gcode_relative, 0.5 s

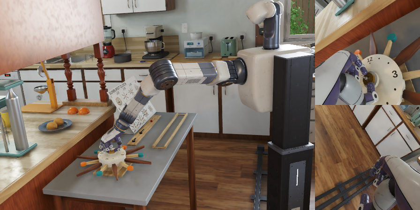R 499 -271 1017, 0 0 -100, 100 0 0, 27, tips 16 18 107, 16 76 107, 6 44 74, -10 41 66, -22 39 60. L 216 756 885, 0 0 -100, -30 -95 0, 11, tips 21 -29 107, 17 -65 108, 6 -45 63, -10 -42 56, -22 -42 51. Base. Camera -1326 917 1593, 92 -24 -30, -28 -96 -8

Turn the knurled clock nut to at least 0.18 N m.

T1 G91 G1 X0.0 Y0.0 Z0.0 A0.0 B0.0 C0.0 S26.5
T2 G91 G1 X-0.3 Y0.3 Z0.0 A0.0 B0.0 C-5.2 S0.0
T2 M100 (ring) -0.3 -1.3 -0.7
